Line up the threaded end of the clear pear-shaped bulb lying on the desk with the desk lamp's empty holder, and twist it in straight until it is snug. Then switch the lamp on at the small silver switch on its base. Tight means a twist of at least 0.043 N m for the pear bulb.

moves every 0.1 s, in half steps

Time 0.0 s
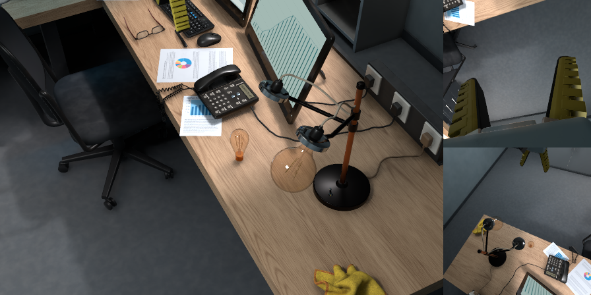C548 R465708539500600500542500409092e411651524

hold
R500502500
R500510500e500512500
R500522500e500522500
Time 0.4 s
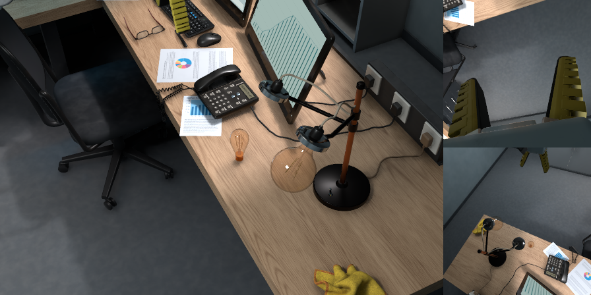C548 R465710539500600500542500409092e411652524

R500534500e500532500
R500540500e500542500
R500550500e500550497
R500548500e500548497
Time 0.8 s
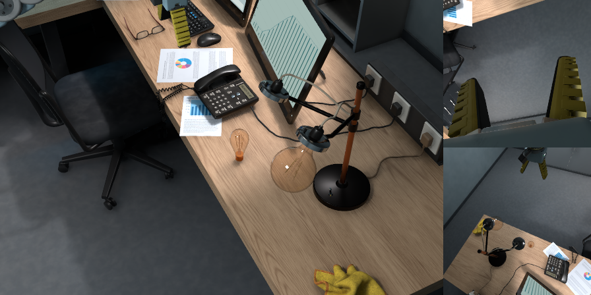C548 R465720539500600500542500409092e411661524

R500542500e500542500
R500542500e500544500
R500542500e500544500
R500542500e500542500
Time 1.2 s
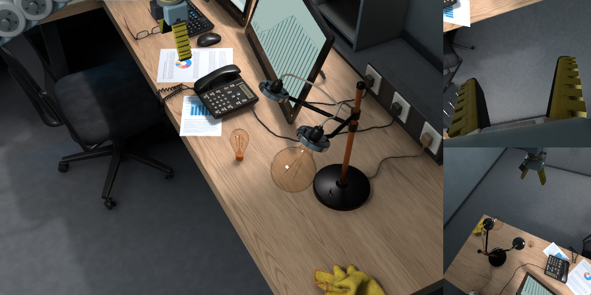C548 R465729539500600500542500409092e411671524

R500542500e500542500
R500542500e500544500
R500542500e500542500
R500542500e500542500
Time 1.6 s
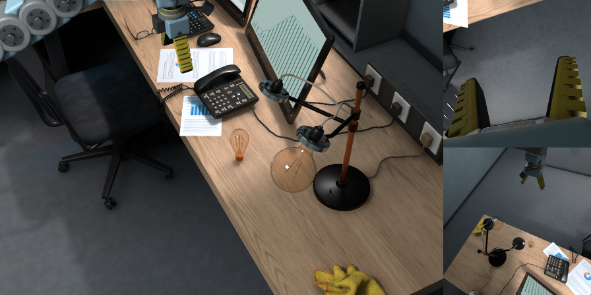C548 R465739539500600500542500409092e411681524

R498540499e500540500
R500542500e500542500
R500544500e500542500
R500544500e500544500
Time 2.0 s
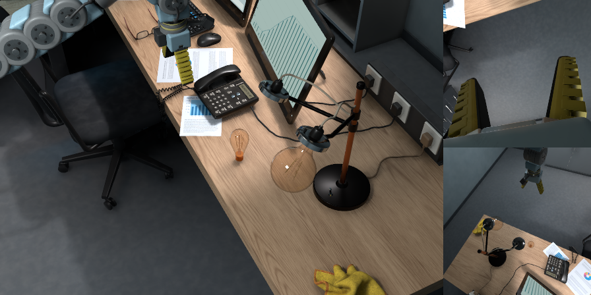C548 R465748539500600500542500409092e411690524

R500542500e500544500
R500540500e500542500
R500536500e499536502
R500526500e499524504
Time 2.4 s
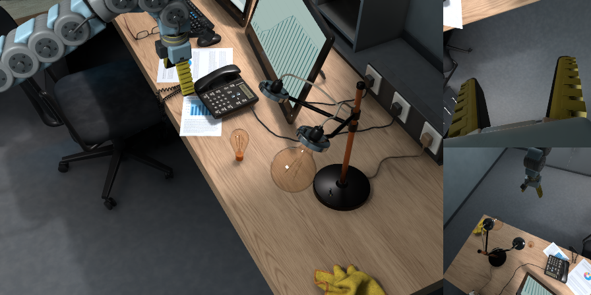C548 R465757539500600500542500409092e411699524

R500514500
hold
hold
hold
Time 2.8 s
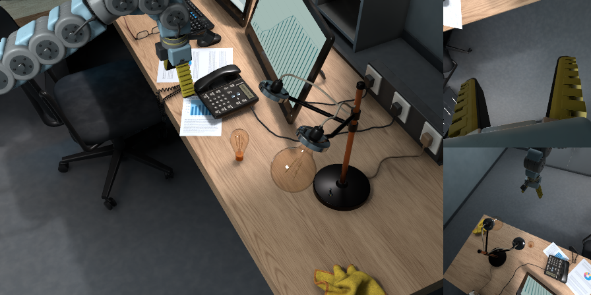C548 R465757539500600500542500409092e411701524

R500502500
hold
R507514508504500498500
R523548526511502496500
R533578538518504493500
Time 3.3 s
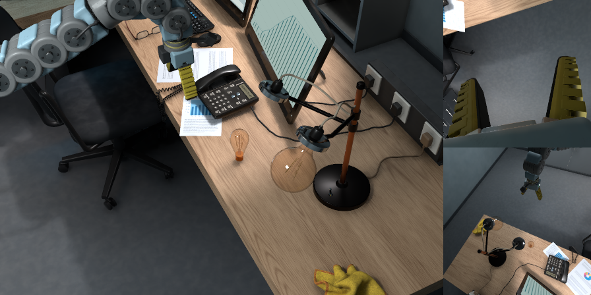C548 R467762541501600504542503409092e412705524

R533586543520504490500e509588485
R527588534520506490500e501574473
R516594528521508489500
R506600522520508487500
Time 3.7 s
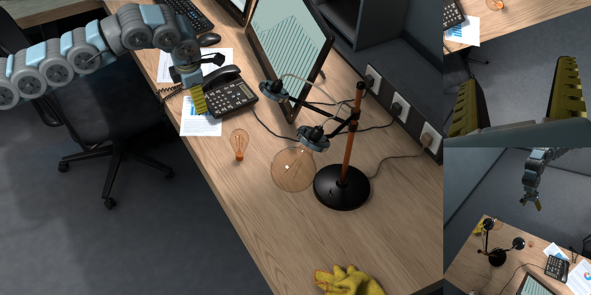C548 R473782549507598517538513408092e414721521

R492604514519508489500
R484602508515510491500e461620472
R476602499512512491500e451604475
R472596496509510492500e445594483
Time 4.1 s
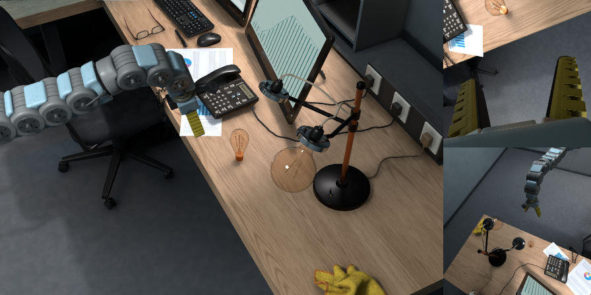C548 R470804551515595526532520408092e406746515

R471580498506508492500
R474566498503508492500
R477556497502508494500
R483540502499504494500e463546515
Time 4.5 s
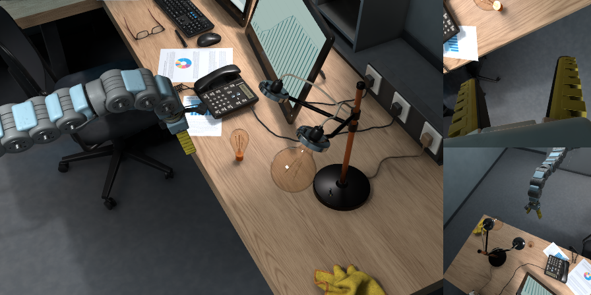C548 R464820550520594527528521406092e397758514

R490520503499502494500e471556538
R487518500501502498500e470554542
R485524491500504500500e475544536
R486524492e477534530
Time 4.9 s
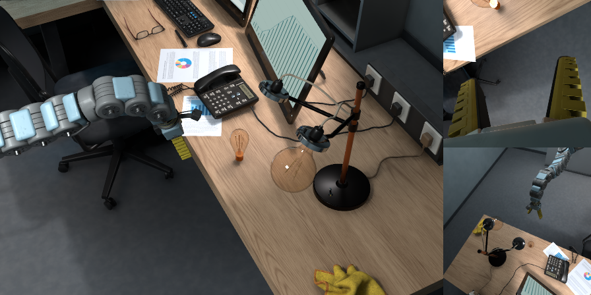C548 R461824550523594527526521406092e390769521

R488518499e484526528
R488516499497502500500e485518526
R488516499e484518528
R488516499498502499500e484520528
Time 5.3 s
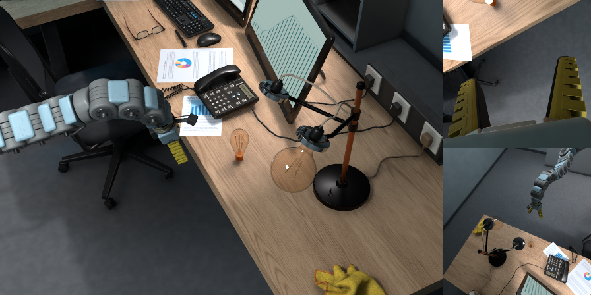C548 R459828549523594526525520405092e387774527

R490516500e483518525
R488516499
R484520498497502498500
R469532491496504495500
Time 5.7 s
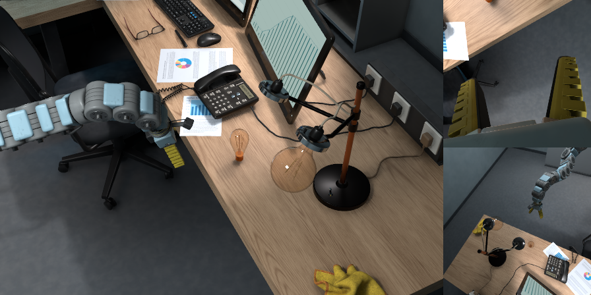C548 R456831548525594525524519405092e383778533

R454542495498502496500
R446546491495502496500
R440546489492502494500
R429548493492502494500
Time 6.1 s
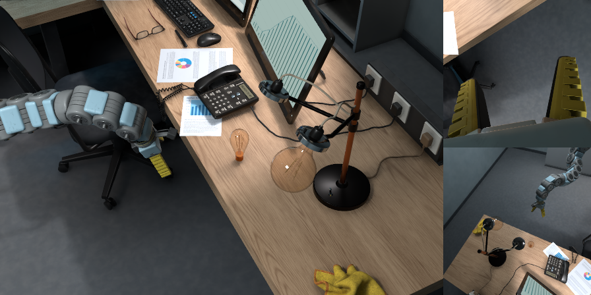C548 R444840547529593523524516404092e370785547

R419544493489500494500
R411540494488496493500
R404538499488494493500
R402534500488494493500
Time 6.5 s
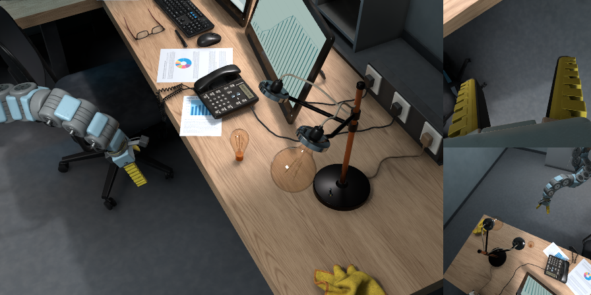C548 R425849545535592518527509404092e352791560

R403524501488494493500
R406516504488494493500
R429512503491496495500
R466506504
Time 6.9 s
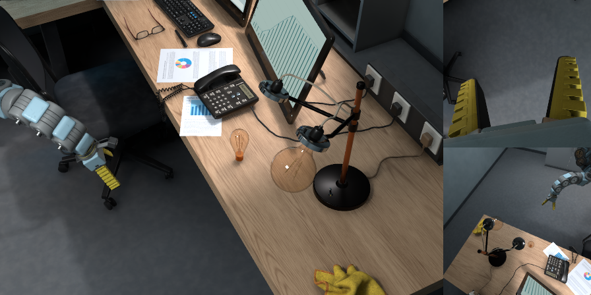C548 R405853545539591514531501405092e332794567

R498500503
hold
hold
B502500500
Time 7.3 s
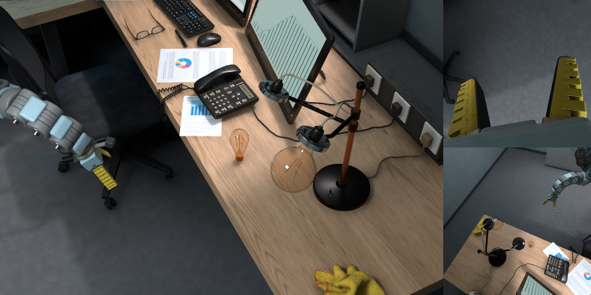C548 R405853546539591513531500405092e331795567

B510500500
B521500500
B532500500
B541500499
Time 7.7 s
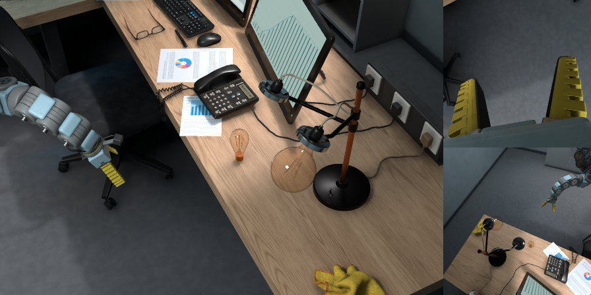C548 R412854549539591513531500405092e338794571

B549500499
B556501499
B561501500
B564500500
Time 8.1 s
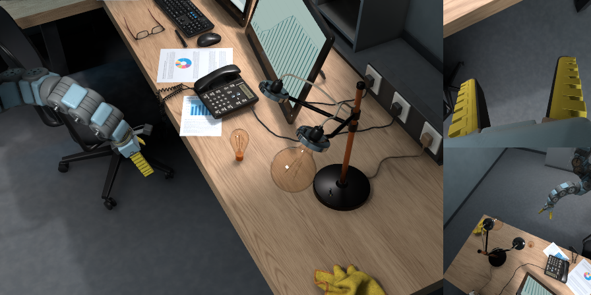C548 R434853559539591513531500405092e360794581

B565500499
B565501499
B563501499
B559500500
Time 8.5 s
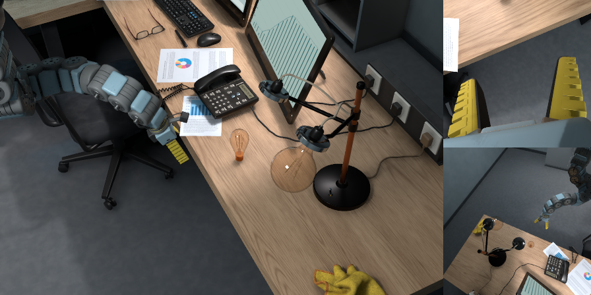C548 R460853571539591513530500405092e386794593

B553500500
B546501499
B538501499
B529500500
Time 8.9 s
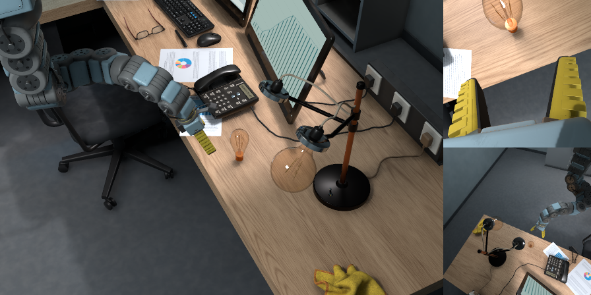C548 R479853580539591513530500405092e405794602

B518500500
B507500500
hold
hold
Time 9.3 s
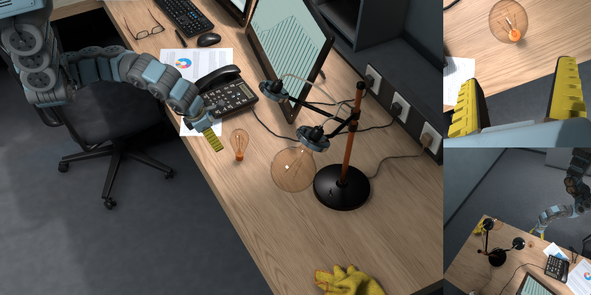C548 R484853582539591512530500405092e410795604

hold
hold
R526508512497508510500e531520496
R551516522494514524500e568534487
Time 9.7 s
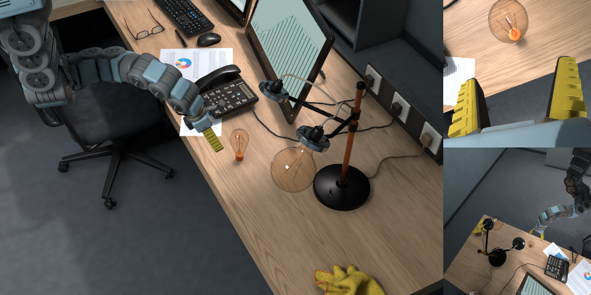C548 R485854583536593511528500404092e412796604

R558522520495516526500e582524482
R547530514495518526500
R541534512496518525500
R541534509497516523500
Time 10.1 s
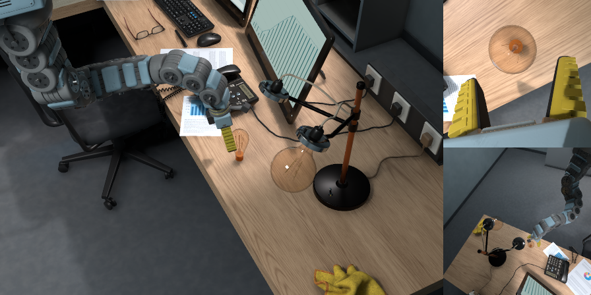C548 R497861587517598502515499401092e430800600

R535534504500514520500
R526536502501514518500
R519532502502512514500
R514526501504508511500
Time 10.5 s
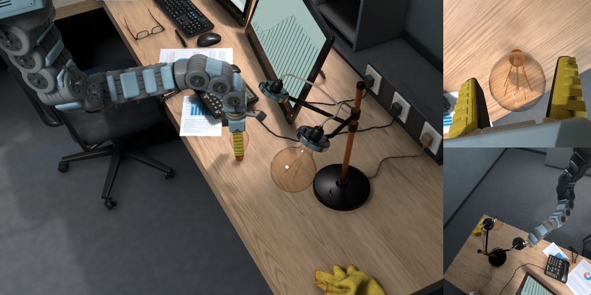C548 R503869588503600499505498400092e444801592

R506516499502504507500
hold
hold
hold
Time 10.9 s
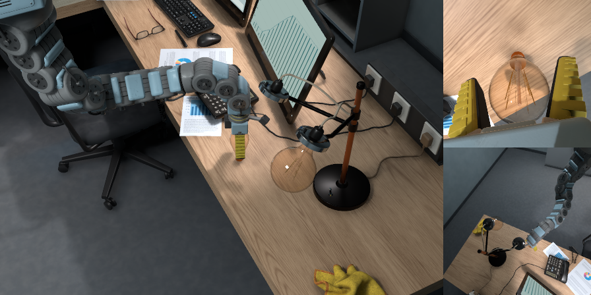C548 R504871588500600499504499400092e447801589

R501500498503502500460
R500500500502500501460
R501500498500500500461
hold
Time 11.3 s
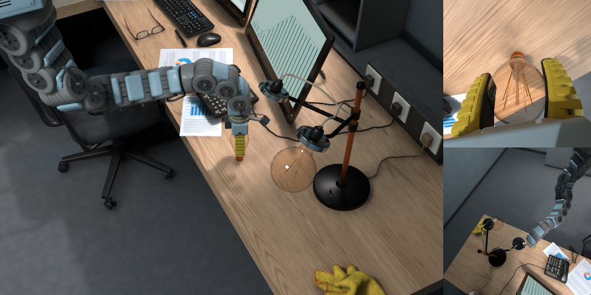C548 R504871588500600500503500400057e447801588

hold
R500500500
hold
hold
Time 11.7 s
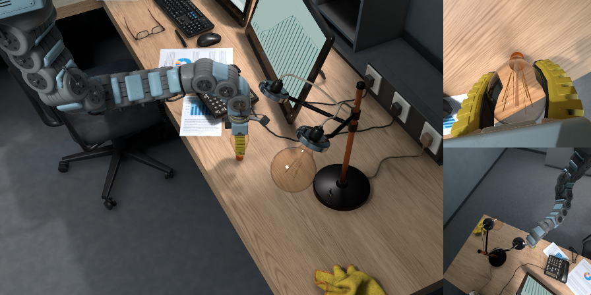C548 R504871588500600500503500400051e447801588

R500500500500500500490
hold
hold
R497488500500500497500
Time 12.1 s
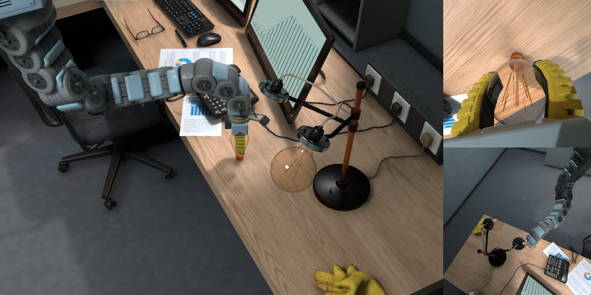C548 R504871588500600500503500400050e447801588

R494474501500500493500
R489462504501498483500e453484542
R487454500501500473500e431480553
R478462503500500470500
